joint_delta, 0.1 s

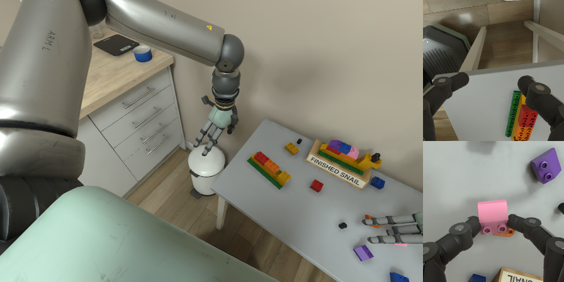R joints 108 74 -118 114 -77 2 22, 426 -406 73, -1 4 -100, -28 96 4, 24, tips 0 -21 144, 23 90 139, 0 21 146, -23 89 140. L joints 116 30 -125 108 -63 15 -40, 512 168 118, 0 -1 -100, 91 -41 0, 53, tips 0 36 145, 23 -102 129, 0 -34 146, -23 -103 129. Torso joints 687. Base. Camera 122 30 626, 55 26 -80, 42 -91 0

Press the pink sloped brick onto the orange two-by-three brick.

R494418506523514512522486t500530485i500495503m500455472r500500499 L501500501501500500501501t500501500i500501501m500499500r500500500 B500500500
